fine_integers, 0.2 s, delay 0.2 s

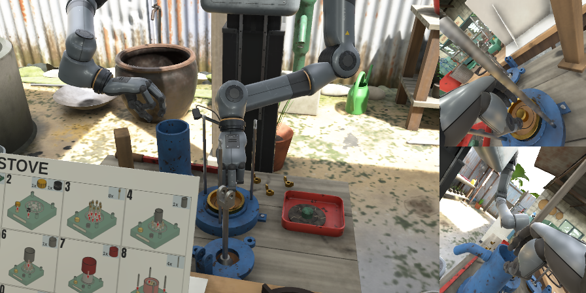R 402 -206 215, -3 49 -87, -5 87 49, 23, tips 17 27 124, 25 67 124, 6 66 124, -13 40 66. L 512 2 86, 4 0 -100, -98 -22 -4, 34, tips 17 -22 123, 26 -72 125, 6 -72 125, -13 -40 63. Base. Camera 1312 126 685, -85 -15 -51, -17 98 0
40185,-20598,21481,788,-30251,-7876,2274,1671,2727,12378,2533,6688,12446,560,6613,12420,-1308,3998,6649,51196,185,8584,-24287,19498,-554,3373,1650,-2169,12339,2581,-7199,12454,560,-7185,12452,-1320,-4039,6289,0,0,0

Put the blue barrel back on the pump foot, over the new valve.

40182,-20523,21319,814,-30247,-7904,2300,1683,2735,12379,2554,6715,12443,560,6619,12417,-1329,4038,6603,51184,275,17589,-24283,19489,-530,3415,1658,-2133,12342,2536,-7218,12451,560,-7228,12451,-1332,-4026,6604,-6,0,-5
